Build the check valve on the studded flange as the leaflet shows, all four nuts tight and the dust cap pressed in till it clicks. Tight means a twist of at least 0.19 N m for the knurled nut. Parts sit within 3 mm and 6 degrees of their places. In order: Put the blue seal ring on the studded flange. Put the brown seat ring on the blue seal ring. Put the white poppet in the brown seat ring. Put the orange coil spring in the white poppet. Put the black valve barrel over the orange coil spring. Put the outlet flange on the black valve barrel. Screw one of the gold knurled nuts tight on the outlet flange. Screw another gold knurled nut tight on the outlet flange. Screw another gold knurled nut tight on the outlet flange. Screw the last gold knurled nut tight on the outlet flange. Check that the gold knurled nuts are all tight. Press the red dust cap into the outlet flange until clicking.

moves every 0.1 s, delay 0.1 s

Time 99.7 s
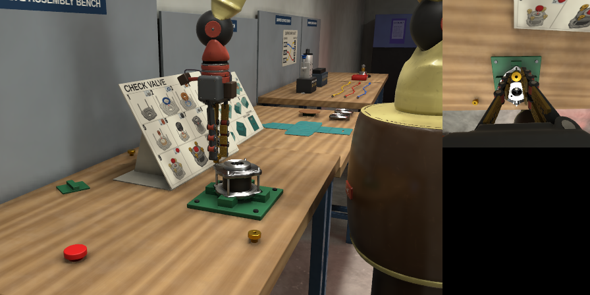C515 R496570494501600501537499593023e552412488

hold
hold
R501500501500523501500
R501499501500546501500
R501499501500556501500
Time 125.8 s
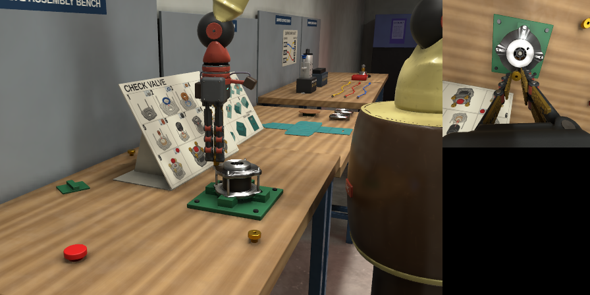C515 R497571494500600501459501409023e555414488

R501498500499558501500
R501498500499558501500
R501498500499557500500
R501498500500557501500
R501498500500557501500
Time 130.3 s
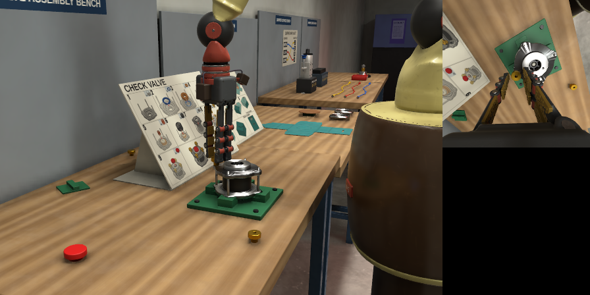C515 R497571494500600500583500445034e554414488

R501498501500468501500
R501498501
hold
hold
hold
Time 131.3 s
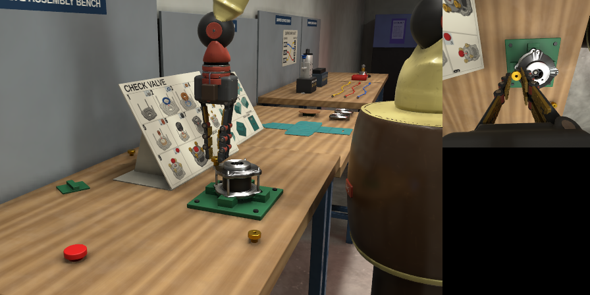C515 R496571494500600500592500461023e555414488

R502498501500521500500
R502498501500541500500
R502498501500551500500
R502498500500553500500
R502498500499554500500
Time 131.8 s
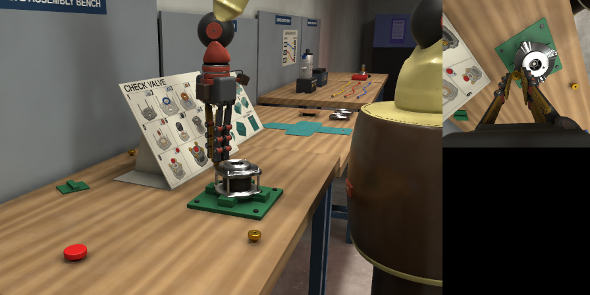C515 R496571494500600501539501408023e555414488

R502498500499554500500
R502498500499554500500
R502498500499553500500
R502498500499553500500
R502498500499554500500
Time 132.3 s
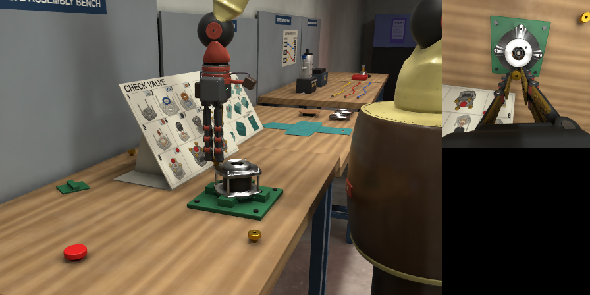C515 R496571494500600501446500416023e555414488

R502498500499554500500
R501498500500550500500
R501498500500532500500
R501498500500513501500
hold
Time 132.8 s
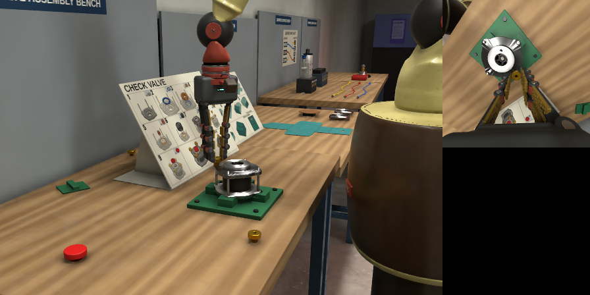C515 R497571494500600501409500459023e555414488

hold
R501498500499500500511
hold
hold
hold
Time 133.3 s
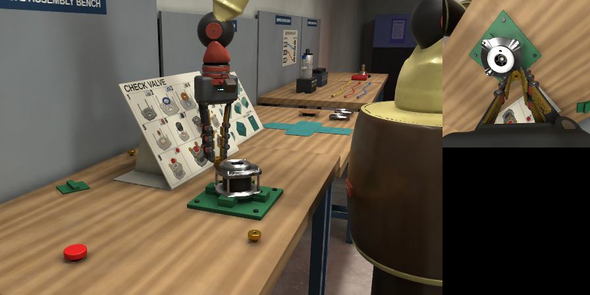C515 R497571494500600500409500459024e555414488

hold
hold
hold
hold
hold
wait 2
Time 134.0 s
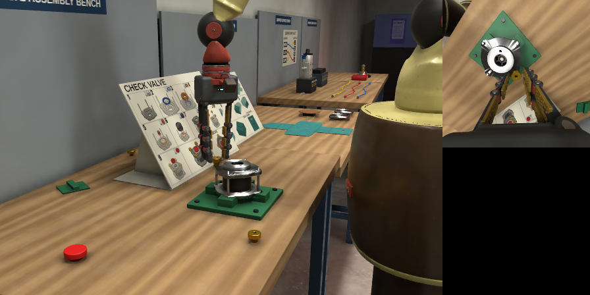C515 R497571494500600500409500459034e555414488

hold
R501500500
hold
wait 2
R502488501500495500500
R501480500501488500500
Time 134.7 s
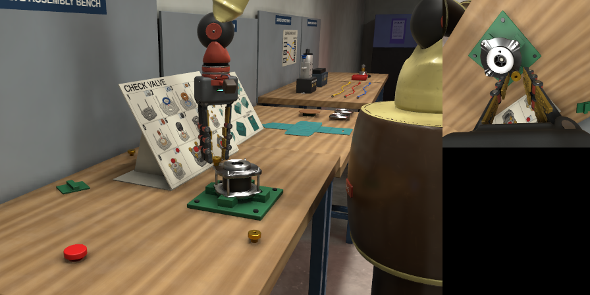C515 R497570494500600500410500457034e555414488

R499479498503477502500
R498485494507467503500
R493491487514464505500
R488494481520466507500
R487496477523471508500
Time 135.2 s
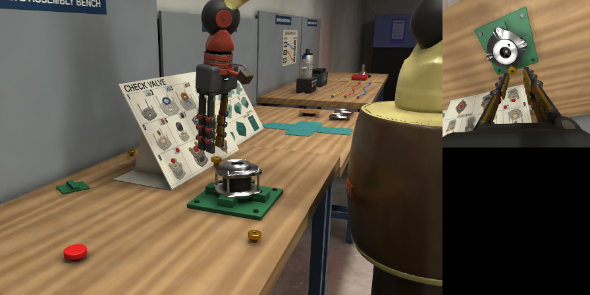C515 R494564489490598516444508417034e562410480

R486496477524475508500
R486497476526475506500
R486498474528473504500
R488500471529469500500
R491500470530466495503
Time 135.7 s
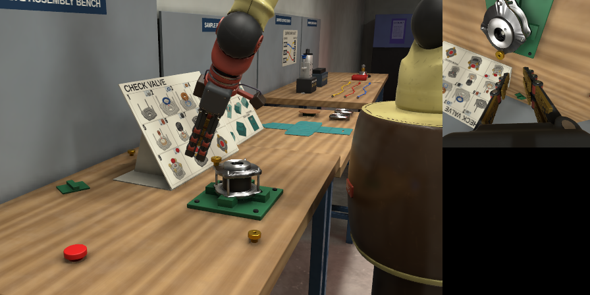C515 R486563475466581548488547413034e563419462

R496502471529465489500
R500503472527466485506
R503503474524466482500
R506503476522466479508e499509480
R509505478520466477500e501506485
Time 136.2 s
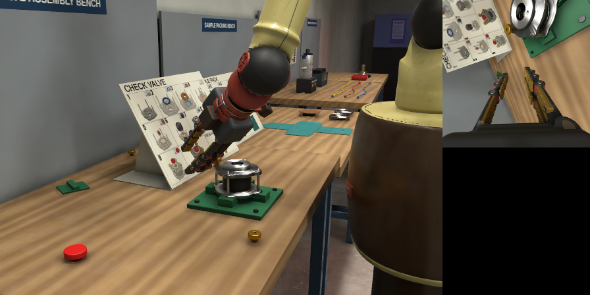C515 R486565461452567556551574455043e561425448

R512507478518467475503
R514507477516466474500
R517509477513466472500
R521510479509466471500
R524511480504466469500
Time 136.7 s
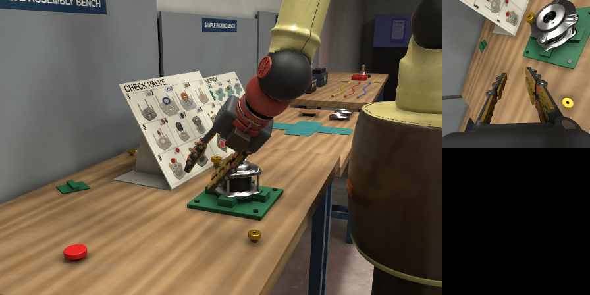C515 R494570448455576546589542519046e562422443

R527512483498469470500
R527512486494473472500
R526511489492477476500
R523510490491480479500
R520509491491481482500
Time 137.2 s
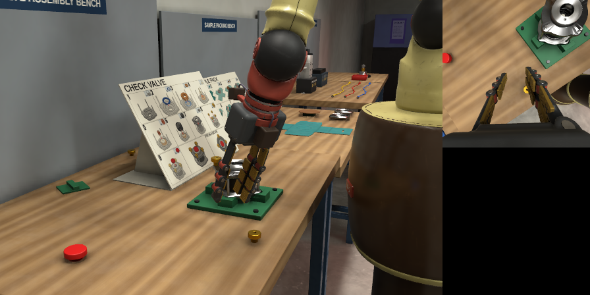C515 R507577441478595522580504560046e558414447

R517509493491481485500
R515509495492481487500
R513508496493481489500
R511508496494479491500
R510509497494477493500
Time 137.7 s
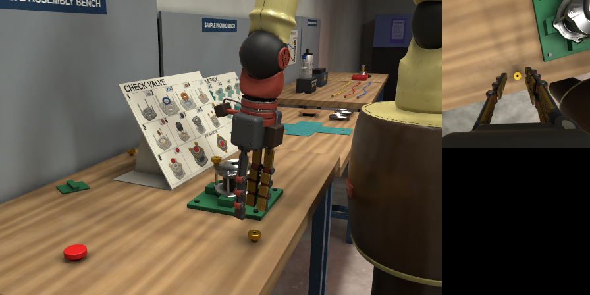C515 R514582437496600504550498586046e550414450

R508509498495477495500
R505508499497479497500
R503505500499485499500
hold
hold
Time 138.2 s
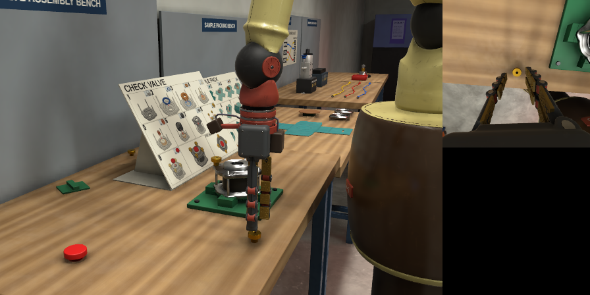C515 R516586436500600501526499596046e546417450

hold
hold
R501506502
R501514502
R501517502
R500514501
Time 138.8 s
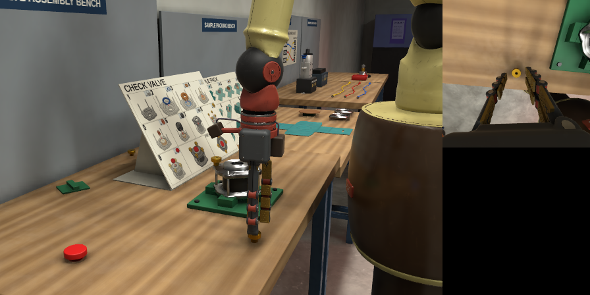C515 R516590437500600501527499596046e543421449

R501508501
hold
hold
R502498501499500500460
R501499501499500500460
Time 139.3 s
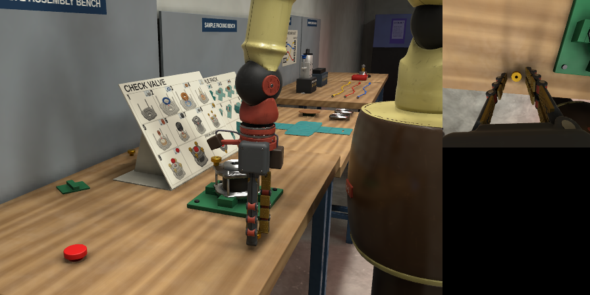C515 R516593437500600500527500596046e541422448

R500499501500500500460
hold
R501498501
R502498501500500500460
R502498501500500500462
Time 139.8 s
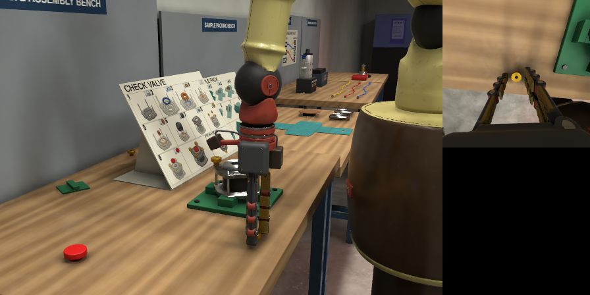C515 R516593437500600500526500596030e541423448

hold
hold
hold
hold
hold
